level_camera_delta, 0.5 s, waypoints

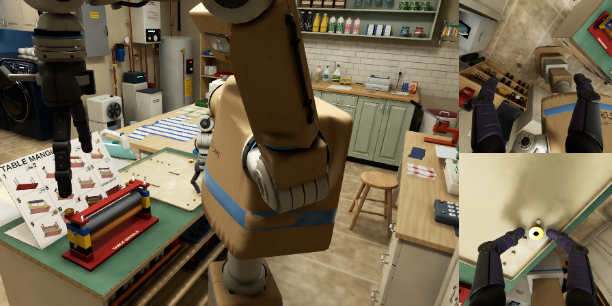R -79 704 1280, 0 100 0, 100 0 9, 36, tips 0 -27 146, 0 26 147. L -215 205 441, 0 100 0, -20 0 98, 126, tips 0 75 146, 0 -74 147. Base. Camera 725, 2 38 93, 100 -4 0

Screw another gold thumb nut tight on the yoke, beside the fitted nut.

R500500499500500500471t500512498i500483497 L500500500500500500500 B500500500
